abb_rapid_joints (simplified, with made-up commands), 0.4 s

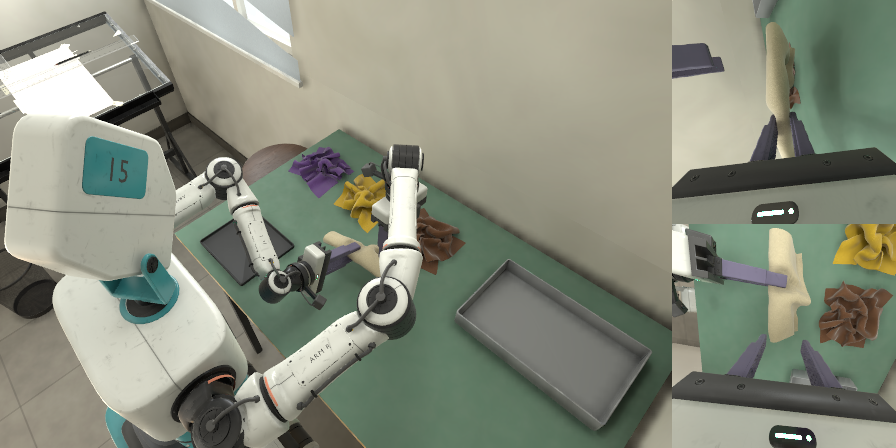R joints 106 14 -92 54 -76 104 -49, 561 -124 199, -8 0 -100, 100 1 -8, 65. L joints 91 6 -112 114 20 -99 26, 526 -13 110, 92 1 -38, -38 0 -92, 22. Torso joints 274. Base. Camera 82 -532 1025, 40 52 -76, 74 -67 -7
T_ROB_R: MoveAbsJ [105.6,14.4,-92.2,54.1,-75.9,103.7,-49.3], v10, fine, tool0;
T_ROB_R: g_MoveTo 64.6;
T_ROB_L: MoveAbsJ [90.7,6.3,-111.9,114.0,19.6,-99.1,26.5], v10, fine, tool0;
T_ROB_L: g_MoveTo 21.8;
Set_torso [274.1];
Set_base [0.0,0.0,0.0];

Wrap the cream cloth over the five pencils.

T_ROB_R: MoveAbsJ [105.5,11.5,-91.9,51.2,-75.2,104.9,-49.1], v50, fine, tool0;
T_ROB_L: MoveAbsJ [89.1,3.9,-117.9,110.5,9.6,-101.5,30.1], v60, fine, tool0;
T_ROB_L: g_MoveTo 19.0;
Set_base [-0.1,0.0,0.0];
